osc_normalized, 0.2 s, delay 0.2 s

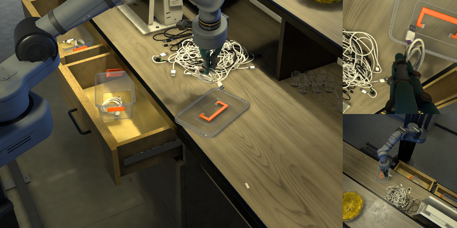R 670 -176 290, 21 16 -96, -49 -84 -25, 7. Base. Camera -450 -1043 1235, 58 53 -62, 66 -75 -3

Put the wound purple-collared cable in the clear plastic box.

[0.000, 0.000, 0.000, 0.000, 0.000, 0.000, 0.99, -0.007, -0.014, -0.005]
